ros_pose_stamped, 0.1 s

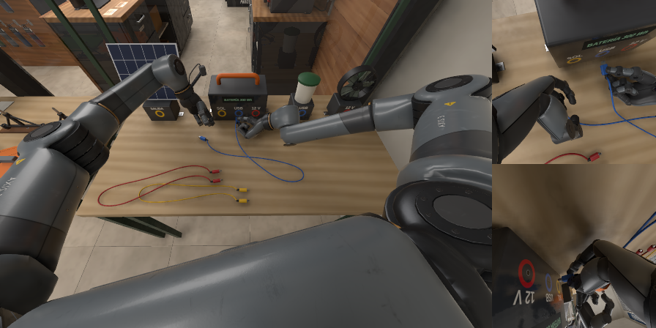R 629 -115 46, 81 58 -4, -36 44 -82, 0, tips 15 37 123, 24 55 126, 6 45 64, -14 42 56. L 597 5 77, -73 -29 -63, -67 8 74, 11, tips 17 -27 108, 26 -66 109, 6 -44 75, -13 -40 67. Base. Head -14 58. Camera 116 -17 547, 51 -13 -85, -24 -97 0
right_pose: {position: {x: 0.6289, y: -0.1155, z: 0.0464}, orientation: {x: -0.514, y: 0.506, z: -0.116, w: 0.682}}
right_gripper: {position: 0.0000}
right_thumb: {thumb_x: 0.0147, thumb_y: 0.0374, thumb_z: 0.1235}
right_index: {index_x: 0.0242, index_y: 0.0551, index_z: 0.1257}
right_middle: {middle_x: 0.0056, middle_y: 0.0452, middle_z: 0.0637}
right_ring: {ring_x: -0.0135, ring_y: 0.0425, ring_z: 0.0560}
left_pose: {position: {x: 0.5974, y: 0.0047, z: 0.0770}, orientation: {x: 0.654, y: -0.620, z: -0.183, w: 0.392}}
left_gripper: {position: 0.0108}
left_thumb: {thumb_x: 0.0173, thumb_y: -0.0274, thumb_z: 0.1075}
left_index: {index_x: 0.0257, index_y: -0.0658, index_z: 0.1086}
left_middle: {middle_x: 0.0056, middle_y: -0.0437, middle_z: 0.0746}
left_ring: {ring_x: -0.0131, ring_y: -0.0402, ring_z: 0.0666}
base: {forward: 0.0000, left: 0.0000, turn_left: 0.000}
head: {pan: -0.245, tilt: 1.018}

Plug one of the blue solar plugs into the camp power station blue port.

right_pose: {position: {x: 0.6369, y: -0.1210, z: 0.0455}, orientation: {x: -0.517, y: 0.516, z: -0.105, w: 0.675}}
right_thumb: {thumb_x: 0.0228, thumb_y: 0.0588, thumb_z: 0.1152}
right_index: {index_x: 0.0221, index_y: 0.0315, index_z: 0.1144}
right_middle: {middle_x: 0.0056, middle_y: 0.0452, middle_z: 0.0636}
left_pose: {position: {x: 0.5977, y: 0.0048, z: 0.0769}, orientation: {x: 0.654, y: -0.620, z: -0.183, w: 0.392}}
left_gripper: {position: 0.0105}
left_thumb: {thumb_x: 0.0168, thumb_y: -0.0272, thumb_z: 0.1075}
left_index: {index_x: 0.0254, index_y: -0.0660, index_z: 0.1086}
left_middle: {middle_x: 0.0056, middle_y: -0.0437, middle_z: 0.0747}
left_ring: {ring_x: -0.0131, ring_y: -0.0402, ring_z: 0.0667}
